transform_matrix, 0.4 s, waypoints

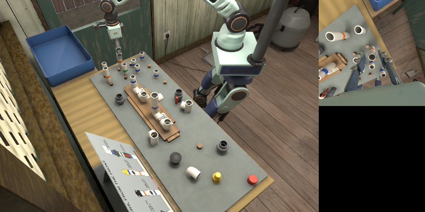R 627 8 124, 0 1 -100, 35 -93 -1, 46. Base. Camera 362 1001 926, 3 -61 -79, -100 -3 -1
matrix: 0.935 0.355 -0.002 0.627 0.355 -0.935 0.010 0.008 0.002 -0.010 -1.000 0.124; gripper: 0.046
base: 0.000 0.000 0.000

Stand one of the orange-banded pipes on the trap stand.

matrix: 0.935 0.354 -0.002 0.627 0.354 -0.935 0.009 0.008 0.002 -0.009 -1.000 0.124; gripper: 0.007
